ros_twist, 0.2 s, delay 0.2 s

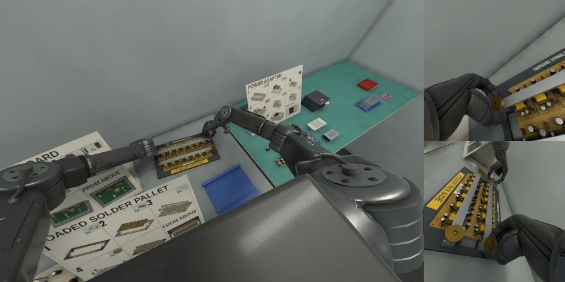R 568 -208 845, 0 1 -100, 46 89 1, 16, tips 11 24 104, 19 55 105, 5 51 104, -9 36 47, -18 35 43. L 584 97 845, 0 -1 -100, -98 -19 0, 34, tips 13 -16 104, 20 -63 105, 5 -62 105, -9 -34 55, -18 -33 50. Base. Camera 120 -30 1500, 52 -23 -83, -40 -92 0

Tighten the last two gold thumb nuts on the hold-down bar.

right_twist: {linear: {x: 0.000, y: 0.000, z: 0.000}, angular: {x: 0.00, y: 0.00, z: 0.00}}
right_gripper: {position: 0.002}
right_thumb: {thumb_x: 0.000, thumb_y: 0.000, thumb_z: 0.000}
right_index: {index_x: 0.000, index_y: 0.000, index_z: 0.000}
right_middle: {middle_x: 0.000, middle_y: 0.000, middle_z: 0.000}
right_ring: {ring_x: 0.000, ring_y: 0.000, ring_z: 0.000}
right_little: {little_x: 0.000, little_y: 0.000, little_z: 0.000}
left_twist: {linear: {x: 0.000, y: 0.000, z: 0.000}, angular: {x: 0.00, y: 0.00, z: 0.00}}
left_gripper: {position: 0.022}
left_thumb: {thumb_x: -0.006, thumb_y: -0.040, thumb_z: -0.001}
left_index: {index_x: -0.001, index_y: 0.042, index_z: -0.001}
left_middle: {middle_x: 0.003, middle_y: 0.041, middle_z: 0.000}
left_ring: {ring_x: 0.000, ring_y: 0.000, ring_z: 0.000}
left_little: {little_x: 0.000, little_y: 0.000, little_z: 0.000}
cmd_vel: {linear: {x: 0.000, y: 0.000}, angular: {z: 0.00}}
